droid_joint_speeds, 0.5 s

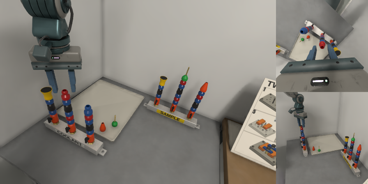R joints -21 11 -3 124 0 46 -13, 425 120 1056, 0 -1 -100, -52 86 -1, 38. Torso joints 580. Base. Camera 133 -151 1335, 79 14 -60, 27 -95 14

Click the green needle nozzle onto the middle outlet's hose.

[0.24, 0.16, -0.09, -0.19, 0.04, 0.02, -0.36, 0.66, 0.000, 0.000, 0.000, 0.000]
